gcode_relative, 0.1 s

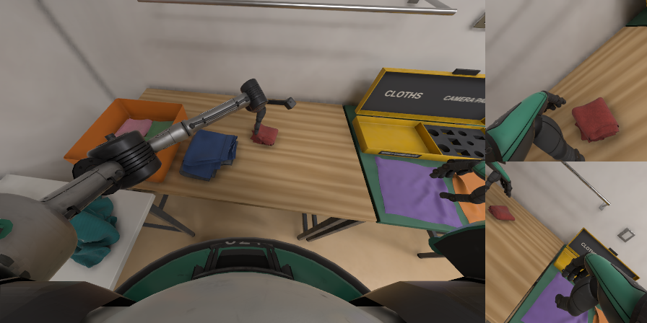R 265 -506 198, 25 0 -97, 97 -1 25, 35, tips 15 22 124, 21 72 126, 4 72 125, -12 72 122, -28 74 109. L 583 -64 117, 5 1 -100, -98 18 -5, 96, tips 15 12 123, 21 -105 125, 4 -106 125, -13 -107 122, -28 -103 103. Base. Head 0 54. Camera 93 0 573, 54 0 -84, 0 -100 0

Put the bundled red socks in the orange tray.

T1 G91 G1 X0.0 Y0.0 Z0.0 A0.0 B0.0 C0.0 S35.1
T2 G91 G1 X2.8 Y-10.1 Z-7.1 A0.1 B0.2 C-1.3 S96.0
